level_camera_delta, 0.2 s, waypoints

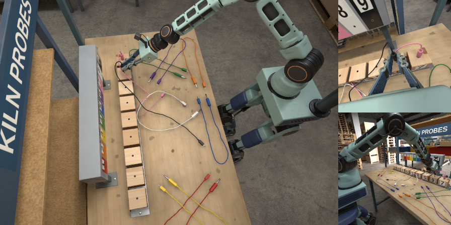R -181 878 651, -76 64 -12, -16 0 99, 16. Base. Camera 1008, 4 91 41, 100 -4 0

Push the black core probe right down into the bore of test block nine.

R500504499500500500485 B500500500
